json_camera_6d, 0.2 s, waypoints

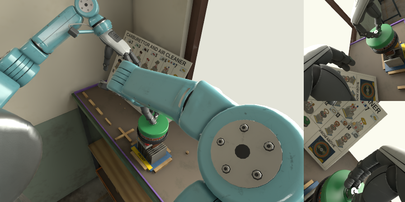R -4 49 599, -4 75 66, 63 -49 60, 4, tips -3 36 121, 22 51 123, 7 61 127. L -110 -104 670, -3 76 65, -94 -25 25, 96, tips 15 12 123, 24 -106 124, 6 -106 125. Base. Camera 620, 4 -77 -64
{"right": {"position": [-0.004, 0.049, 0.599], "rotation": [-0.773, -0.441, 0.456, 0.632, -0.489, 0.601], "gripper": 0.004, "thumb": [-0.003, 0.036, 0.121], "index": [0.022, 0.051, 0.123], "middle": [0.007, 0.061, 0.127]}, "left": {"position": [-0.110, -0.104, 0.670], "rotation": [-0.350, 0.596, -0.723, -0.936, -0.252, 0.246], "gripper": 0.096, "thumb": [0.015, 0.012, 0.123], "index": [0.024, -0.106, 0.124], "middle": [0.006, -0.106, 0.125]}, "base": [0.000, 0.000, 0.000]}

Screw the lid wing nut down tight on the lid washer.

{"right": {"position": [0.000, 0.052, 0.598], "rotation": [-0.761, -0.440, 0.477, 0.648, -0.473, 0.597], "gripper": 0.035, "thumb": [0.011, 0.019, 0.124], "index": [0.023, 0.072, 0.125], "middle": [0.007, 0.075, 0.126]}, "left": {"position": [-0.109, -0.104, 0.670], "rotation": [-0.350, 0.596, -0.723, -0.936, -0.252, 0.246], "gripper": 0.096, "thumb": [0.015, 0.012, 0.123], "index": [0.024, -0.106, 0.124], "middle": [0.006, -0.106, 0.125]}, "base": [0.000, 0.000, 0.000]}
